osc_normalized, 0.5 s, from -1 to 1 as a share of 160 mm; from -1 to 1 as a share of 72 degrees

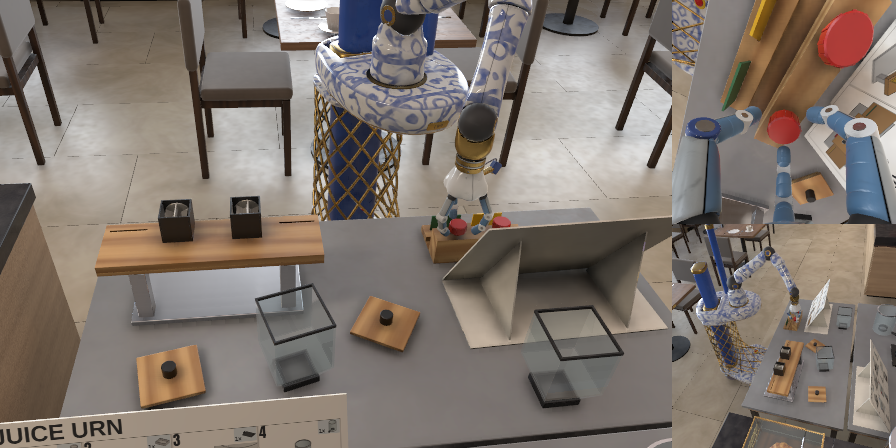R 508 -62 95, 1 1 -100, 96 -26 0, 58, tips 0 -37 147, 32 19 147, -32 18 146. Base. Camera 1341 -729 891, -72 32 -62, 38 92 3

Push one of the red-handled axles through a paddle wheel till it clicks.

[0.000, 0.000, 0.000, 0.000, 0.000, 0.000, 0.55, 0.000, 0.097, -0.001, -0.074, -0.048, 0.002, 0.079, -0.046, -0.002, 0.000, 0.000, 0.000]
